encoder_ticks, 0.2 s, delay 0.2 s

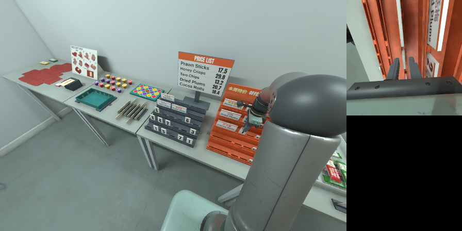R joints -19 24 -27 103 13 56 -104, 532 -22 160, 0 0 -100, 100 0 0, 22. Torso joints 532. Base. Camera 5 183 683, 62 29 -73, 42 -91 0
1835,2320,1744,3224,2193,2681,870,22,532,0,0,2048

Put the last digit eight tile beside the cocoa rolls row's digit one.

1731,2284,1738,3218,2172,2720,982,22,532,0,0,2048
